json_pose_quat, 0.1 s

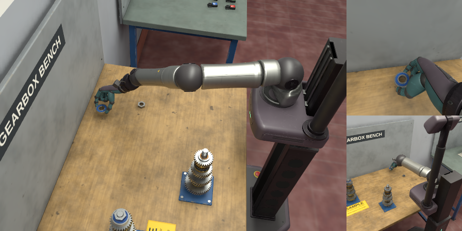R 777 -33 45, 26 48 -84, 88 -47 0, 29, tips 15 15 124, 14 76 125, 6 44 67, -10 41 59, -21 40 54. Base. Camera 389 967 1236, 4 -65 -76, -99 -14 6
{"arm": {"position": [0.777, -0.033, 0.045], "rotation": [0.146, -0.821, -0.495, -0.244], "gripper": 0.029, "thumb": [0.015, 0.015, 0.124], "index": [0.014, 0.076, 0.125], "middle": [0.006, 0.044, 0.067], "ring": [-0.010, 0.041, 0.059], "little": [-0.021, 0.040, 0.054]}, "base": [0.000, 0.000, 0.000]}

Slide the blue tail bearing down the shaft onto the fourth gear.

{"arm": {"position": [0.729, -0.001, 0.079], "rotation": [0.158, -0.794, -0.537, -0.235], "gripper": 0.014, "thumb": [0.016, 0.037, 0.120], "index": [0.017, 0.055, 0.121], "middle": [0.006, 0.044, 0.065], "ring": [-0.010, 0.041, 0.057], "little": [-0.021, 0.041, 0.053]}}
